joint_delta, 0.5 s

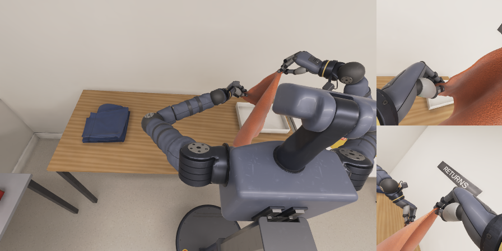R joints 61 52 -23 127 79 -66 11, 482 -134 673, 44 38 -81, 49 65 57, 0, tips 14 45 124, 22 53 127, 3 45 123, -13 47 121, -28 49 109. L joints 58 34 -69 108 30 -35 104, 565 -58 460, 6 -87 -49, -100 -1 -10, 0, tips 14 -38 125, 21 -52 126, 2 -50 125, -12 -47 121, -28 -49 109. Torso joints 936. Base. Camera -177 284 1152, 60 -5 -80, 1 -100 7

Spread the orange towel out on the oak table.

R559444453501519466462500t506535479i496474487m502495496r500500500l500500500 L666602388490768569275501t507460478i497526488m503510494r500500500l500500500
